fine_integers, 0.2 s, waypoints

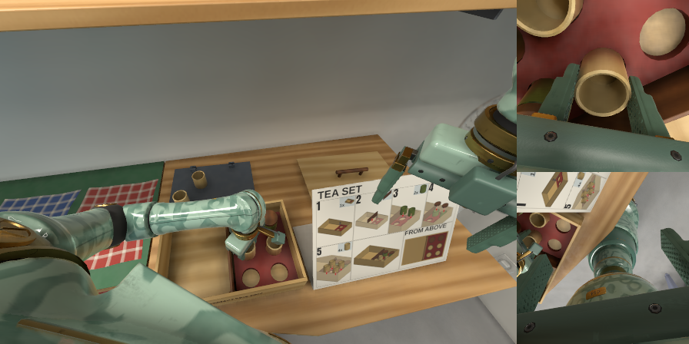R 343 -116 389, 0 1 -100, -21 -98 -1, 110. L 313 160 53, 0 1 -100, -99 15 1, 47. Base. Head 25 48. Camera 116 33 641, 61 28 -74, 42 -91 0
34292,-11552,38942,-31139,3369,53,11000,31288,16048,5338,-20446,23816,168,4711,0,0,0,4351,8373

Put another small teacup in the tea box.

34275,-11559,38945,-31140,3370,57,11000,31278,16140,4800,-20438,23819,167,4333,9,1,-1,4354,8371
